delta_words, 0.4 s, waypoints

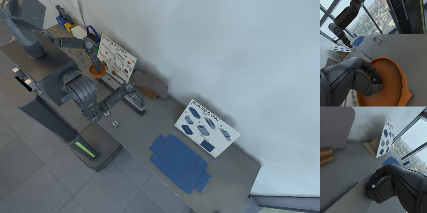R -31 1114 624, 1 100 0, 92 -1 -39, 22, tips 14 22 104, 20 56 105, 5 57 105, -8 36 47, -18 36 43. L -420 1109 939, 1 100 -1, -60 1 80, 22, tips 14 -22 104, 21 -56 105, 5 -57 105, -8 -36 47, -18 -35 43. Base. Camera 1251, 10 87 47, 99 -12 0

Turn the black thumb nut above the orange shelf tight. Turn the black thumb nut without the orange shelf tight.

R left 2 ccw 28 open 4t500497500i500503500m500503500r500499500l500500500 L down 1 ccw 27 tipleft 1 open 5t501503500i500497500m499497500r500501500l500500500 B500500500
